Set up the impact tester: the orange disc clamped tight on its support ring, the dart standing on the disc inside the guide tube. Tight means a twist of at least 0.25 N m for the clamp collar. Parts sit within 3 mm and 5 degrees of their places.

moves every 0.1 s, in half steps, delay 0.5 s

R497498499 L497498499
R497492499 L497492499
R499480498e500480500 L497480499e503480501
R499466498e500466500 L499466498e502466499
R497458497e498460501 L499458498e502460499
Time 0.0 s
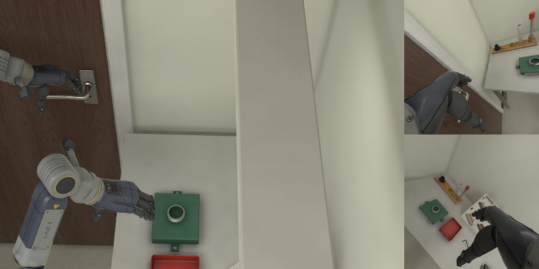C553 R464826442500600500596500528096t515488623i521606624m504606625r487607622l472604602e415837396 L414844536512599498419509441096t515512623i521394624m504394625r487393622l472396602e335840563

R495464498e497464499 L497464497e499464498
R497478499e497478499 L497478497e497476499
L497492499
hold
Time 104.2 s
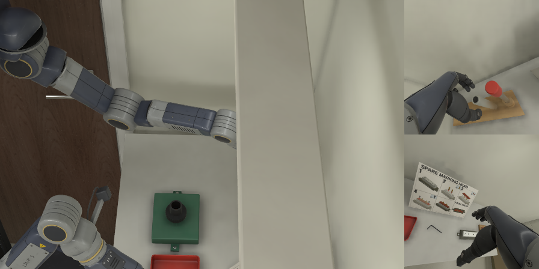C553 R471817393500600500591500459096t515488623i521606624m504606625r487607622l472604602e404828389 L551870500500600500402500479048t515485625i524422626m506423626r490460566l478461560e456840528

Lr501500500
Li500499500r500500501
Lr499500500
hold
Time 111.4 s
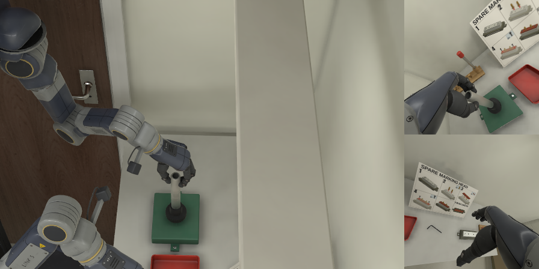C553 R471817393500600500591500459096t515488623i521606624m504606625r487607622l472604602e404828389 L492865490500600501400500506017t515469624i524437625m506437625r490458556l478459551e421863533

L498502501
hold
hold
Lt501491498i499504499m500504499
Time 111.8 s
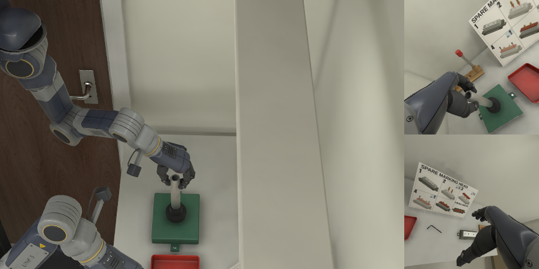C553 R471817393500600500591500459096t515488623i521606624m504606625r487607622l472604602e404828389 L491868490500600501400500506017t515469625i524437625m506437625r490457556l478458551e419864533

Lt500497500i500501500m500501500
Lt500501500i500499500m500499500
Lt500502500i500498500m500498500
Lt500503500i500497500m500497500
L499496503t500505500i500496500m500496500r500500501
L499480503t500509500i500492500m500491500r500501502l500501501
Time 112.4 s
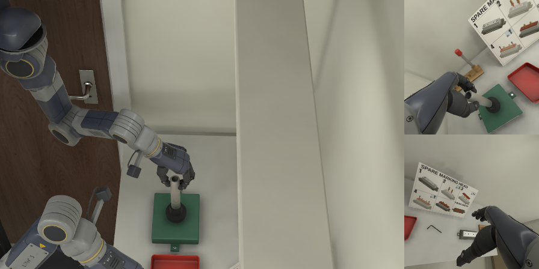C553 R471817393500600500591500459096t515488623i521606624m504606625r487607622l472604602e404828389 L491868490500600501400500506018t516469625i524437625m507437626r489457556l478458551e418864533

L501458502499500498500m500493500r500502506l500502503
L511438500496498495500r500501504l501501505
L528430499494496492500r500501507l501501503
L555446497493492483500l501502503
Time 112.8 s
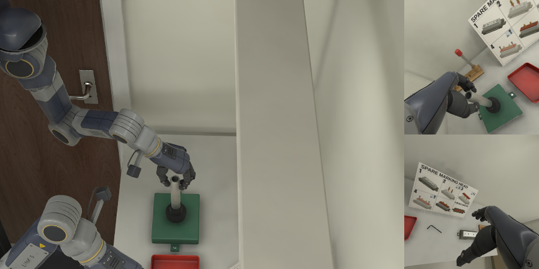C553 R471817393500600500591500459096t515488623i521606624m504606625r487607622l472604602e404828389 L491868490500600501400500506024t516472625i524434626m507434626r489457556l478458551e418864533

L580470495491488478500r501501503l501502503
L593484494489486479500r500500502l501501504e531486502
L594488492490486480500r500500501l501500502e539480501
L597490493495486489500
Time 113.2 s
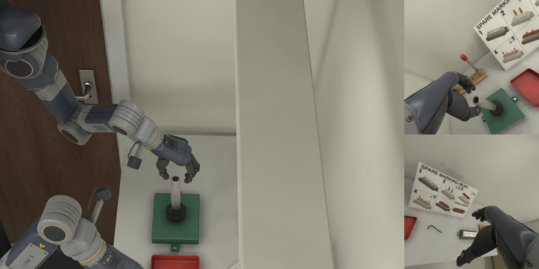C553 R471817393500600500591500459096t515488623i521606624m504606625r487607622l472604602e404828389 L494858490503600499400503505039t515480625i524427626m507426626r490459561l478460555e424862533

L600492491500486500500l500499501
L602494491502486510500
L602498491503486518500
L596502491505488524500
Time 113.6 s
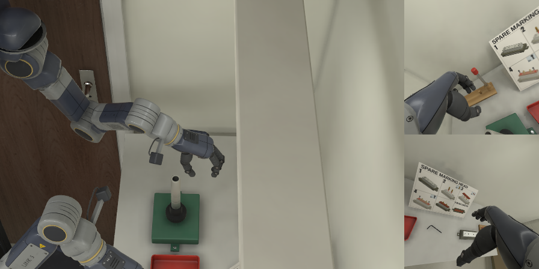C553 R471817393500600500591500459096t515488623i521606624m504606625r487607622l472604602e404828389 L512852488518598493402517496040t516481625i524426626m507426626r490460566l479462559e433858532

L585506491507490523500
L554518495504492516500
L523528499502496506500
L505522502
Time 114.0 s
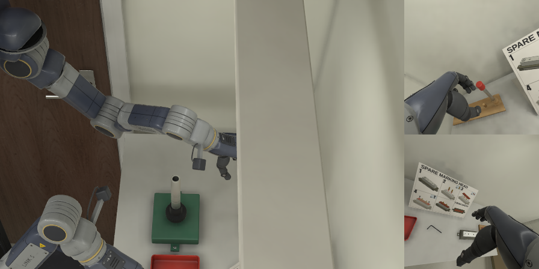C553 R471817393500600500591500459096t515488623i521606624m504606625r487607622l472604602e404828389 L534850486515599495402514486040t516481625i524426626m507426626r490460566l479461560e448849528

hold
hold
hold
hold
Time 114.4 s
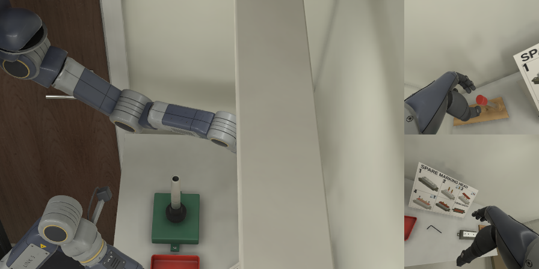C553 R471817393500600500591500459096t515488623i521606624m504606625r487607622l472604602e404828389 L550853484500600499402500479040t516481625i524426626m507426626r490460566l479461560e462832520

hold
hold
hold
hold
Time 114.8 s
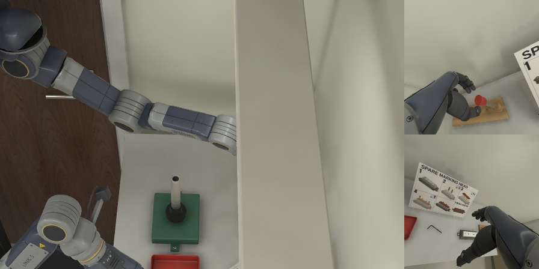C553 R471816393500600500591500459096t515488623i521606624m504606625r487607622l472604602e404828389 L550855484501600500402501479040t516481625i524426626m507426626r490460566l479461560e462832520

L498520501
L497540499501498502500
L496546500
L496536502
L496520502
L496506502
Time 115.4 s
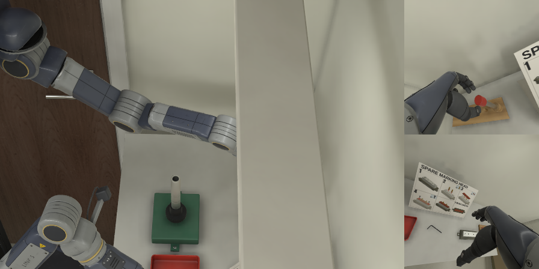C553 R471816393500600500591500459096t515488623i521606624m504606625r487607622l472604602e404828389 L550856484501600500402501479040t516481625i524426626m507426626r490460566l479461560e462832520

hold
hold
hold
Lt499493500i500506500m500506500
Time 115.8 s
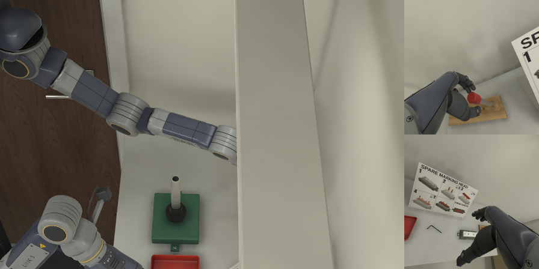C553 R471817393500600500591500459096t515488623i521606624m504606625r487607622l472604602e404828389 L550865484500600500402500478040t516481625i524426626m507426626r490460566l479461560e460835520

hold
Lt500493500i500506500m500506500
Lt500493500i500506500m500506500
Lt500494500i500506500m500506500
Lt500499499i500506500m500502499
Lt500493498i499502499m500503498l500500499
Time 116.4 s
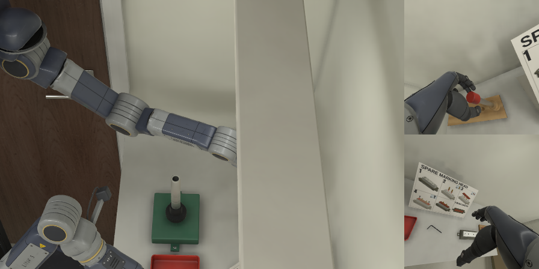C553 R471817393500600500591500459096t515488623i521606624m504606625r487607622l472604602e404828389 L550865484500600500402500478037t515479625i524428626m507427626r490460566l479461560e460836520

Lt501484495i499504498m499506497r500500498l500500498
Lt502478493i499507497m499509497r500500497l501500497
Lt502479493i499509497r500500497
Lt502480494m500510496r500500497l501499497
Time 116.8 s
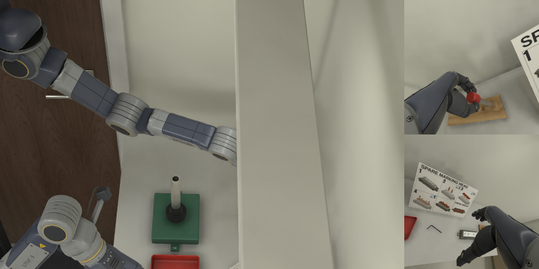C553 R471817393500600500591500459096t515488623i521606624m504606625r487607622l472604602e404828389 L550865484500600500402500478023t515472626i524435626m507434626r490460566l479461560e460835520

Lr500500497
L498488501r500500497l500500498
L498472501r500500497l500500498
L498452501
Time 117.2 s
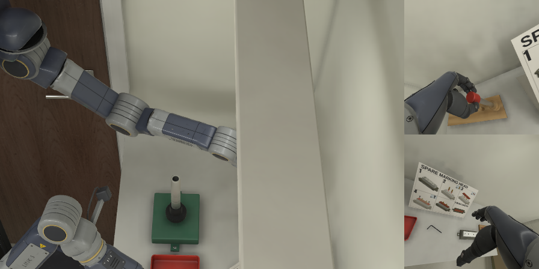C553 R471817393500600500591500459096t515488623i521606624m504606625r487607622l472604602e404828389 L550865484500600500402500478021t515471624i524436625m506435625r490460564l479461558e460836520

L496434502r500499497l500499498
L494424500
L492426501e521466498
L486434502500498500500r500499499l500499498e515472500
